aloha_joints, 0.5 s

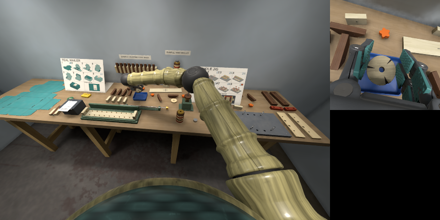R joints 98 -6 65 60 -118 -64 -90, 989 234 105, 70 -11 -71, -15 -99 0, 53. Torso joints 644. Base. Camera 133 0 657, 72 0 -70, 0 -100 0
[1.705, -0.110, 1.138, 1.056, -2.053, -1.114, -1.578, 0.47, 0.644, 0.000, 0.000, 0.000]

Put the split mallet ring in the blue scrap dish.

[1.647, -0.128, 1.095, 1.027, -2.090, -1.068, -1.541, 0.39, 0.640, 0.000, 0.000, -0.001]
